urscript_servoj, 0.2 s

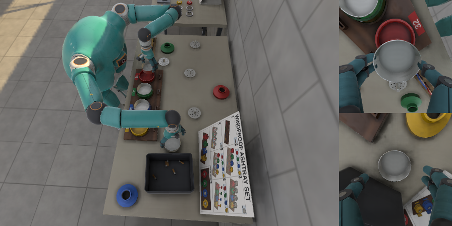R joints 112 74 -87 70 104 -85 -35, 603 -379 90, 1 0 -100, 58 82 1, 110, tips 0 -64 145, 12 63 147, -12 62 147. L joints 108 46 -62 133 -82 97 -94, 312 46 101, 0 0 -100, -91 43 0, 83, tips 0 54 145, 12 -46 146, -12 -46 147. Torso joints 401. Base. Camera 701 -698 992, -16 45 -88, 95 31 -1
servoj([1.9509, 1.2916, -1.5267, 1.2262, 1.8078, -1.4805, -0.6055]) # right
rq_move(33) # right
set_thumb([0.000, -0.064, 0.145]) # right
set_index([0.012, 0.063, 0.147]) # right
set_middle([-0.012, 0.062, 0.147]) # right
servoj([1.8846, 0.8068, -1.0865, 2.3178, -1.4269, 1.6922, -1.6462]) # left
rq_move(86) # left
set_thumb([0.000, 0.054, 0.145]) # left
set_index([0.012, -0.046, 0.146]) # left
set_middle([-0.012, -0.046, 0.147]) # left
set_torso([0.401])
set_base([0.000, 0.000, 0.0000])

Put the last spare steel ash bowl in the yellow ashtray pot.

servoj([1.9113, 1.2849, -1.5249, 1.2275, 1.7979, -1.4425, -0.6070]) # right
rq_move(45) # right
set_thumb([0.000, -0.058, 0.145]) # right
set_index([0.012, 0.059, 0.147]) # right
set_middle([-0.012, 0.058, 0.147]) # right
servoj([1.8952, 0.7376, -1.1113, 2.2902, -1.4524, 1.6881, -1.6077]) # left
rq_move(116) # left
set_thumb([0.000, 0.036, 0.145]) # left
set_index([0.012, -0.029, 0.145]) # left
set_middle([-0.012, -0.030, 0.145]) # left
set_base([0.000, 0.000, -0.0001])
